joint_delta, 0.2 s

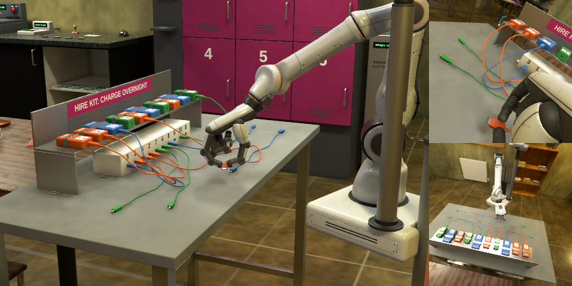R joints -34 -14 137 29 28 -42, 377 320 856, -11 13 -98, 72 69 1, 2, tips 25 49 154, 26 82 157, 9 63 90, -14 60 80, -31 59 72. Torso joints 360. Base. Camera -797 1453 1401, 70 -66 -28, -68 -73 0

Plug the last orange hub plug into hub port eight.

R506472452348559649498t503525486i505476485m500501500r500500500l500500500
